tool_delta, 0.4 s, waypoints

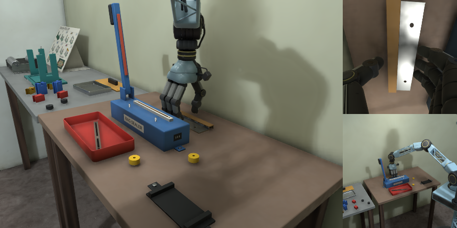R 50 319 863, 0 100 0, -79 0 -61, 66, tips 0 -46 176, 30 43 178, 0 43 178, -30 43 178. Camera 355, 0 36 93, 100 -1 0

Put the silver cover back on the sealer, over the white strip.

R500500515500500500499t500501500i500500500m500500500r500500500
